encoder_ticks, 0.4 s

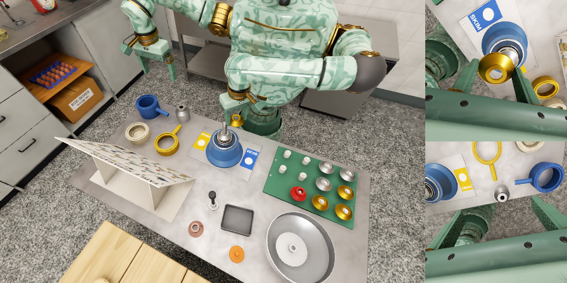R joints 154 60 -127 108 155 -115 79, 440 -332 324, -1 1 -100, 0 -100 -1, 110. L joints 117 8 -97 92 -105 102 -82, 454 -23 226, -1 0 -100, 74 -67 -1, 55. Torso joints 263. Base. Camera 901 115 758, -50 -27 -82, -42 90 -4
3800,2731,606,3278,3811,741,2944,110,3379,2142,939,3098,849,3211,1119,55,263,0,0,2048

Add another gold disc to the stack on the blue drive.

3800,2731,606,3278,3812,742,2944,110,3371,2062,936,2998,851,3206,1101,46,263,0,0,2048
